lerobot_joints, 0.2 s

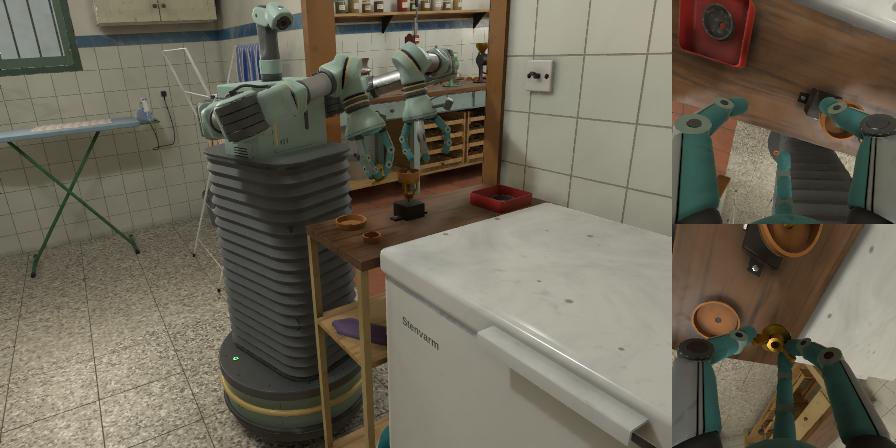R joints 96 28 -77 115 123 -121 145, 499 -86 149, 35 4 -94, 89 -33 32, 26, tips 0 -43 146, 8 6 147, -8 6 147. L joints 106 31 -89 109 -124 114 -19, 493 118 152, 20 3 -98, 50 -86 8, 90, tips 0 53 146, 46 -27 146, -45 -26 147. Torso joints 266. Base. Camera 1209 -944 430, -67 66 -34, 72 69 -6
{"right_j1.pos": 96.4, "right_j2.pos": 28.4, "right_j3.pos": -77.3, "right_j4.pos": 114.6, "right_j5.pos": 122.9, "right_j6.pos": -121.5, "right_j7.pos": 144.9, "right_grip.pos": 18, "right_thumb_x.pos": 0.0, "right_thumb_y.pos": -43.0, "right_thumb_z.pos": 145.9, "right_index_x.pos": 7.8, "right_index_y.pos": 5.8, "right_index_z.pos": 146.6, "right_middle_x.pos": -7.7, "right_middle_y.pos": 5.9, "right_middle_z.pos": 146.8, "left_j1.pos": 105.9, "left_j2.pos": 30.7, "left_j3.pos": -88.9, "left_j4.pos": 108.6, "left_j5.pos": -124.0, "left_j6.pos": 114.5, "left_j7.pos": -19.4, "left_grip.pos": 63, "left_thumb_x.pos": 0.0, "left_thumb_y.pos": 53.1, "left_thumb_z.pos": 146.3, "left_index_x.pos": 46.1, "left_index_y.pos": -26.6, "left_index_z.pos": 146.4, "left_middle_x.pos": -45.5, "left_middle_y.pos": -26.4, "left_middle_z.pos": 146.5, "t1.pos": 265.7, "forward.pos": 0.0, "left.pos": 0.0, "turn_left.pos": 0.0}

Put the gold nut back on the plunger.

{"right_j1.pos": 101.6, "right_j2.pos": 15.7, "right_j3.pos": -80.4, "right_j4.pos": 95.5, "right_j5.pos": 135.7, "right_j6.pos": -122.4, "right_j7.pos": 141.4, "right_grip.pos": 7, "right_thumb_x.pos": 0.0, "right_thumb_y.pos": -36.2, "right_thumb_z.pos": 144.9, "right_index_x.pos": -7.3, "right_index_y.pos": 1.7, "right_index_z.pos": 138.5, "right_middle_x.pos": 8.0, "right_middle_y.pos": 1.5, "right_middle_z.pos": 138.7, "left_j1.pos": 105.8, "left_j2.pos": 42.2, "left_j3.pos": -91.0, "left_j4.pos": 120.4, "left_j5.pos": -131.9, "left_j6.pos": 110.9, "left_j7.pos": -17.6, "left_grip.pos": 65, "left_thumb_x.pos": 0.0, "left_thumb_y.pos": 53.5, "left_thumb_z.pos": 146.2, "left_index_x.pos": 47.2, "left_index_y.pos": -27.4, "left_index_z.pos": 146.3, "left_middle_x.pos": -46.3, "left_middle_y.pos": -26.8, "left_middle_z.pos": 146.8, "t1.pos": 265.6, "forward.pos": -0.1, "left.pos": 0.0, "turn_left.pos": 0.0}
